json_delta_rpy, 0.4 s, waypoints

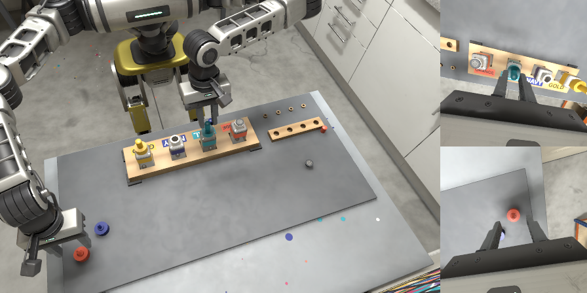R 620 -303 69, 12 0 -99, 1 -100 0, 52. L 429 73 150, 14 0 -99, 1 -100 0, 23. Base. Camera 869 -47 763, -50 18 -85, 31 95 2

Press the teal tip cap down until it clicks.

{"right": {"position": {"x": -0.5, "y": 0.2, "z": 0.4}, "rotation": {"roll": 0.0, "pitch": 0.6, "yaw": 0.0}}, "left": {"position": {"x": 0.3, "y": 0.1, "z": 9.3}, "rotation": {"roll": -0.3, "pitch": 8.1, "yaw": 0.1}}}
